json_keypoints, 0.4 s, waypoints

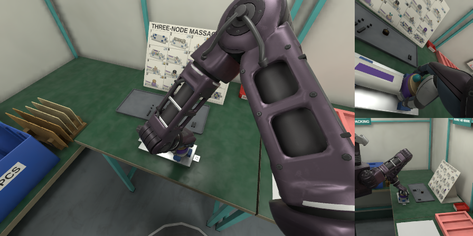R 399 -56 847, -2 -3 -100, 66 -75 1, 46, tips 12 8 104, 20 67 105, 6 67 104, -9 36 47, -18 35 43. Base. Camera 125 -11 1316, 65 -8 -76, -12 -99 0
{"arm": {"points": [400.9, -53.4, 967.1, 376.9, -31.5, 846.9, 420.9, -81.4, 847.4], "thumb": [11.6, 7.6, 104.5], "index": [20.4, 66.8, 105.0], "middle": [5.7, 66.7, 104.3], "ring": [-8.7, 36.0, 47.0], "little": [-18.3, 34.9, 42.5]}, "base": [0.0, 0.0, 0.000]}

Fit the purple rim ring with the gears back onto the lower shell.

{"arm": {"points": [401.8, -53.5, 967.6, 381.2, -36.7, 847.8, 415.6, -75.5, 847.6], "thumb": [17.1, 51.1, 90.6], "index": [17.9, 44.5, 99.6], "middle": [4.2, 46.2, 97.6], "ring": [-9.0, 35.3, 46.9], "little": [-18.1, 34.9, 42.5]}}
